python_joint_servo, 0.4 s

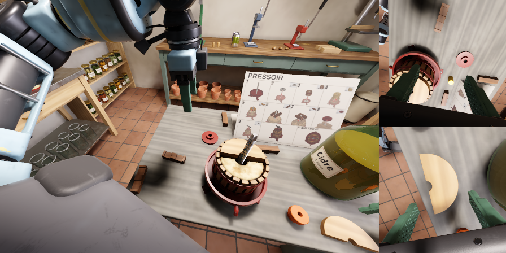R joints 131 67 -104 106 -80 78 -67, 484 -348 73, -5 16 -99, 97 23 -1, 80. L joints 149 45 -89 107 113 -97 -4, 472 188 292, 4 -9 -100, 94 35 1, 71. Torso joints 306. Base. Head 30 45. Camera 215 41 479, 61 35 -71, 50 -87 0
right.servo_j([2.280, 1.169, -1.821, 1.847, -1.405, 1.365, -1.162])
right.gripper.move(0.080)
left.servo_j([2.602, 0.778, -1.554, 1.868, 1.978, -1.690, -0.078])
left.gripper.move(0.071)
torso.move(0.306)
base.move(0.000, 0.000, 0.000)
head.move(0.525, 0.787)

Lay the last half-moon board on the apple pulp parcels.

right.servo_j([2.207, 1.172, -1.779, 1.839, -1.433, 1.344, -1.167])
left.servo_j([2.572, 1.031, -1.585, 2.002, 1.917, -1.773, -0.208])
torso.move(0.310)
head.move(0.526, 0.785)
